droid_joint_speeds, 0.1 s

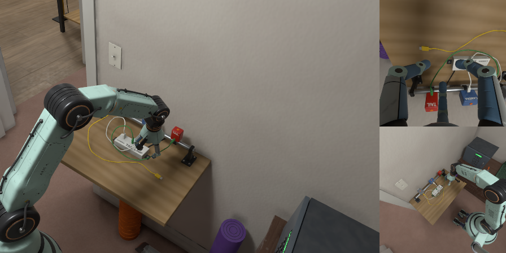R joints 17 21 92 12 55 -86, 509 -124 150, 11 9 -99, 46 88 13, 57, tips 0 -36 146, 32 19 146, -32 18 146. Torso joints 270. Base. Camera -295 -591 1150, 69 27 -67, 49 -85 16

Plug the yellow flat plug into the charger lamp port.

[-0.01, 0.24, -0.28, -0.30, 0.30, -0.90, 0.60, 0.000, 0.000, 0.000, 0.000, 0.000, 0.000, 0.000, 0.000, 0.000, 0.000, 0.000, 0.000, 0.00]
